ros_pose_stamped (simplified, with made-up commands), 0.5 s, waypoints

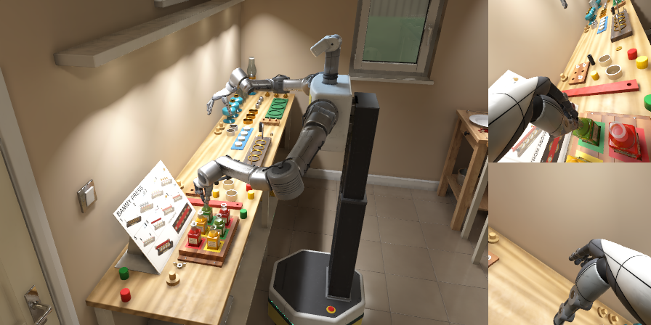R 624 -253 1149, 0 0 -100, 100 0 0, 104, tips 9 -10 133, 25 112 135, 7 113 135, -11 113 131. L 525 359 991, 2 -6 -100, -61 79 -6, 3, tips 17 -39 135, 25 -56 135, 7 -59 135, -11 -46 60. Base. Camera 76 1668 1915, 18 -86 -48, -98 -21 0
right_pose: {position: {x: 0.6237, y: -0.2535, z: 1.1491}, orientation: {x: -0.707, y: -0.707, z: 0.000, w: 0.001}}
right_gripper: {position: 0.1037}
right_thumb: {thumb_x: 0.0088, thumb_y: -0.0100, thumb_z: 0.1331}
right_index: {index_x: 0.0249, index_y: 0.1122, index_z: 0.1349}
right_middle: {middle_x: 0.0065, middle_y: 0.1127, middle_z: 0.1353}
right_ring: {ring_x: -0.0114, ring_y: 0.1131, ring_z: 0.1314}
left_pose: {position: {x: 0.5247, y: 0.3590, z: 0.9906}, orientation: {x: 0.321, y: -0.946, z: 0.034, w: 0.001}}
left_gripper: {position: 0.0028}
left_thumb: {thumb_x: 0.0166, thumb_y: -0.0387, thumb_z: 0.1346}
left_index: {index_x: 0.0254, index_y: -0.0564, index_z: 0.1351}
left_middle: {middle_x: 0.0067, middle_y: -0.0590, middle_z: 0.1345}
left_ring: {ring_x: -0.0108, ring_y: -0.0462, ring_z: 0.0604}
base: {forward: 0.0000, left: 0.0000, turn_left: 0.000}

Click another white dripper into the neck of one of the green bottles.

right_pose: {position: {x: 0.6259, y: -0.2518, z: 1.1489}, orientation: {x: -0.707, y: -0.707, z: 0.001, w: 0.001}}
left_pose: {position: {x: 0.5243, y: 0.3597, z: 0.9895}, orientation: {x: 0.321, y: -0.947, z: 0.029, w: 0.006}}
left_gripper: {position: 0.0074}
left_thumb: {thumb_x: 0.0164, thumb_y: -0.0366, thumb_z: 0.1348}
left_index: {index_x: 0.0259, index_y: -0.0584, index_z: 0.1349}
left_middle: {middle_x: 0.0067, middle_y: -0.0613, middle_z: 0.1346}
left_ring: {ring_x: -0.0108, ring_y: -0.0463, ring_z: 0.0605}
base: {forward: 0.0002, left: -0.0003, turn_left: 0.000}
